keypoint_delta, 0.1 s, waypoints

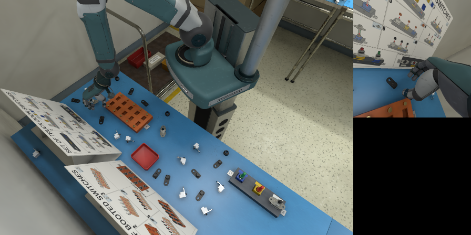R -350 786 553, 4 100 0, -99 4 -12, 34, tips 15 22 124, 24 71 125, 6 72 125. Base. Camera 870, 2 85 53, 100 -2 0

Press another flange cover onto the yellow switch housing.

R442516573487502490495498507t500500500i500500500m500500500 B500500500
